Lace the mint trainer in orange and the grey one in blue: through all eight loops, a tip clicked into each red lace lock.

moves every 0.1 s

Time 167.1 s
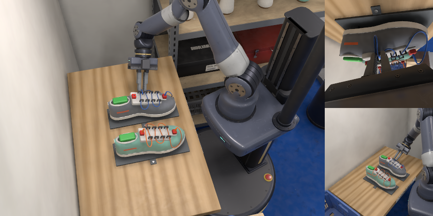C555 R479783465496568427593529522012e526676482

R500501500500500500488
hold
hold
R500500499
R501499499
R502495500
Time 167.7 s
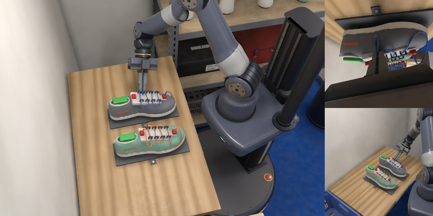C555 R479783465496568426593529522004e526676482

R503489502502500498500
R503485502508499491500
R502485501515498483500
R500486499521497476500
R499487498525498474500
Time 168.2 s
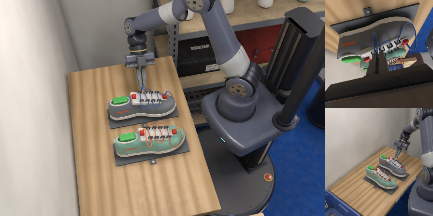C555 R480776466515580442596502527004e529673474

R497487497530500478500
R495488496534501484500
R495488494536502488500
R495489493537503492500
R495490492537504502500
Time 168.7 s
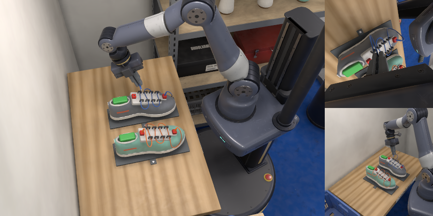C555 R477770463540592496591461512004e526671459

R496491491536503511500
R498491491534502517500
R499493491532502520500
R500495492527501526500
R501498493521499530500
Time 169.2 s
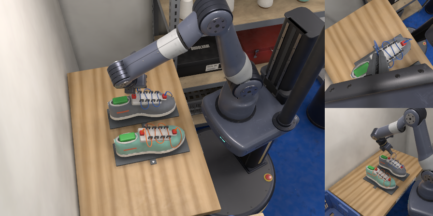C555 R476766458510585551599493492004e536666445

R501501494516498529500
R499505495512499523500
R499504498507500513500
hold
hold
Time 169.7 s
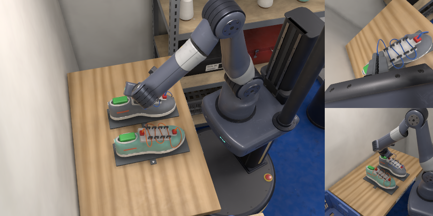C555 R476767456482573566596528496004e541665441

hold
hold
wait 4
R499502502
R497504503
R497506503500500501500
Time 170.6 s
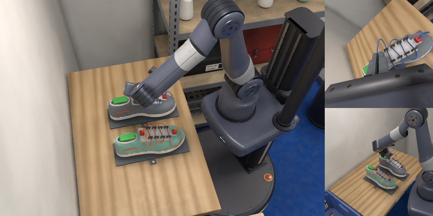C555 R475768457482573566596527496004e540665441

R498506501
R499506500
R499505500
hold
hold
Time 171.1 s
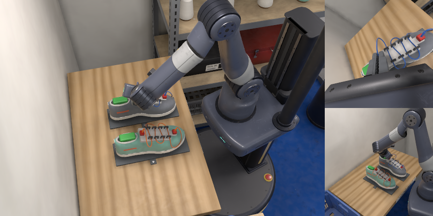C555 R474771457482573566596528496004e538666440

hold
R499503500
R498505500
R498507500
R498507500
R498506500
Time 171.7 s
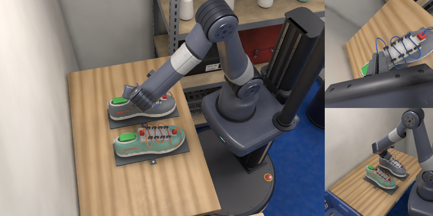C555 R474772457481572566596528496004e537667439

hold
hold
R500501501
R500499501
hold
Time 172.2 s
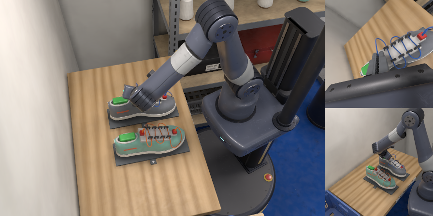C555 R474773457482573566596528496004e537667439

R501499501500500500500
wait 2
R500500500
R500501500500500500512
hold
R500501501
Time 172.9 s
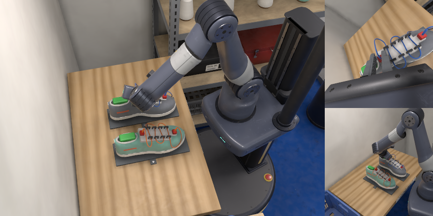C555 R474773457482573566596528496016e537667439

hold
R501498499500500500514
R503489492
R505478484
R506465479
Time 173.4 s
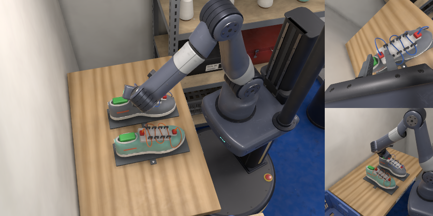C555 R475766452481573566596528496030e540666439

R507455478
R507450480
R506450483
R504457488
R503467491
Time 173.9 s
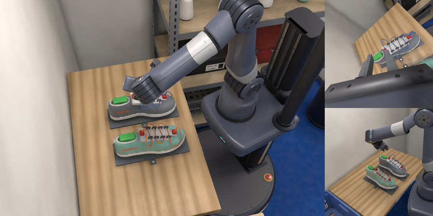C555 R477744443481573566596528496030e553661442

R501482496
hold
R500500501
hold
hold
